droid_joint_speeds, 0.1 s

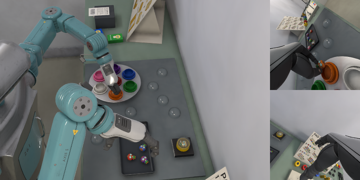R joints 127 27 -56 83 74 -115 48, 541 -171 1231, 0 0 -100, 100 0 0, 96, tips 15 -12 123, 21 106 124, 4 106 125. L joints 95 88 -77 131 95 -54 -28, 440 290 922, 24 11 -96, -41 91 0, 6, tips 16 -31 124, 16 -60 125, 7 -44 71. Torso joints 197. Base. Camera 581 -563 1896, -5 66 -75, 100 6 0

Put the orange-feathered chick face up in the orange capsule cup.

[0.01, 0.00, 0.00, 0.01, 0.00, -0.01, 0.01, 0.00, 0.000, 0.000, 0.000, 0.000, 0.000, 0.000, 0.000, 0.000, 0.000, -0.04, 0.20, -0.01, 0.06, 0.01, 0.10, -0.14, 0.98, 0.000, 0.000, 0.000, 0.000, 0.000, 0.000, 0.000, 0.000, 0.000, 0.000, 0.000, 0.000, 0.00]
